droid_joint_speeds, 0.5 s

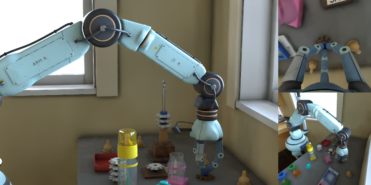R joints 4 44 70 2 56 -48, 595 -46 814, 0 1 -100, 74 67 1, 8, tips 0 -11 147, 12 6 147, -11 6 147. Torso joints 200. Camera 77 -1182 1261, 26 95 -18, 96 -27 0

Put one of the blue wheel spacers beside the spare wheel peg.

[0.00, -0.23, -0.13, 0.00, 0.36, 0.01, 1.00, 0.000, 0.000, 0.000, 0.000, 0.000, 0.000, 0.000, 0.000, 0.000, 0.000]
